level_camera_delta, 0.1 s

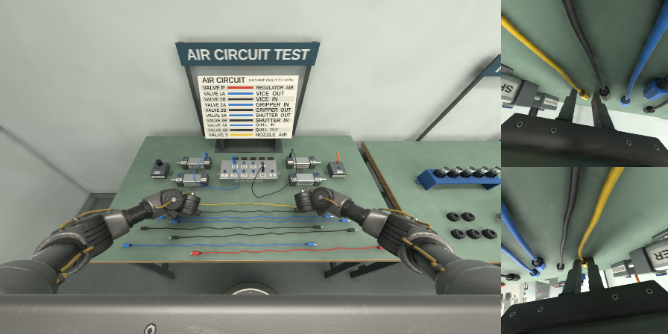R 353 763 396, 69 64 33, -43 0 90, 13. L -374 762 390, -68 64 36, -46 0 -89, 28. Base. Head 0 52. Camera 778, 0 78 62, 100 0 0

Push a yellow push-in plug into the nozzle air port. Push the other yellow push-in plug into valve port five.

R500502501500500500487 L500502500500500500499 B500500500
